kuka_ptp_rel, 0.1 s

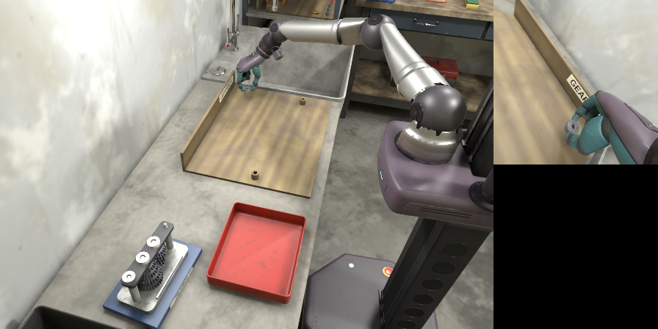R joints 69 85 63 46 -33 53 -63, 590 -428 923, 0 0 -100, 94 35 0, 12, tips 15 28 124, 16 66 126, 6 44 64, -10 41 57, -21 40 52. Torso joints 773. Base. Camera 357 810 1697, 13 -72 -68, -98 -20 1

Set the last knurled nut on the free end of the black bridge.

GRIP(0.0)
